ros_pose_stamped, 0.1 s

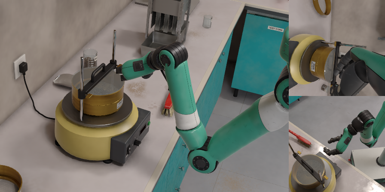R 570 273 370, 71 -38 -59, 36 92 -17, 32, tips 21 29 153, 30 81 155, 6 82 155. Camera -753 934 1257, 74 -39 -55, -42 -90 8
pose: {position: {x: 0.5702, y: 0.2732, z: 0.3704}, orientation: {x: 0.129, y: 0.883, z: -0.156, w: 0.423}}
gripper: {position: 0.0320}
thumb: {thumb_x: 0.0214, thumb_y: 0.0289, thumb_z: 0.1534}
index: {index_x: 0.0297, index_y: 0.0810, index_z: 0.1549}
middle: {middle_x: 0.0059, middle_y: 0.0816, middle_z: 0.1547}

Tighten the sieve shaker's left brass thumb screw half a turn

pose: {position: {x: 0.5544, y: 0.2846, z: 0.3635}, orientation: {x: -0.007, y: 0.857, z: -0.186, w: 0.481}}
gripper: {position: 0.0279}
thumb: {thumb_x: 0.0214, thumb_y: 0.0289, thumb_z: 0.1524}
index: {index_x: 0.0297, index_y: 0.0786, index_z: 0.1548}
middle: {middle_x: 0.0059, middle_y: 0.0802, middle_z: 0.1547}
